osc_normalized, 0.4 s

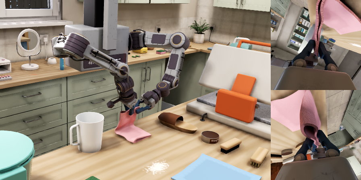R 319 -29 110, -24 40 -89, -97 -10 22, 4. L 316 17 107, -5 -90 -44, 97 6 -24, 4. Base. Camera 1371 -933 671, -71 63 -31, 65 76 6

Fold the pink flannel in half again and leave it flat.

[0.186, 0.009, -0.101, -0.025, 0.263, -0.013, 0.99, 0.189, 0.004, -0.086, 0.133, 0.369, 0.035, 1.00, 0.000, 0.000, 0.000]
